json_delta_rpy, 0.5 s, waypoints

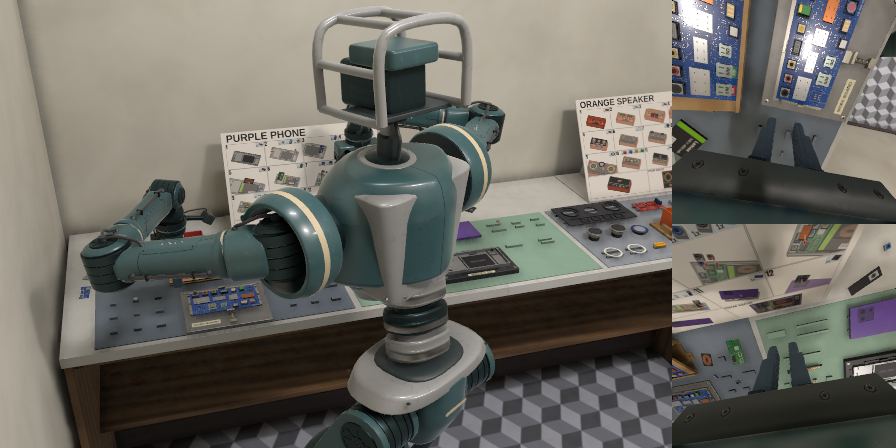R 401 -329 160, 1 1 -100, -49 -87 -1, 15. L 484 167 72, -1 0 -100, -87 50 1, 24. Base. Camera -716 888 953, 61 -63 -48, -71 -70 1

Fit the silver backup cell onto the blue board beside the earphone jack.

{"right": {"position": {"x": 0.0, "y": 0.0, "z": -0.1}}, "left": {"position": {"x": 77.6, "y": 65.3, "z": -21.9}, "rotation": {"roll": 0.1, "pitch": -0.3, "yaw": 0.0}}, "base": {"forward": 0.2, "left": 0.0, "turn_left": 0.0}}
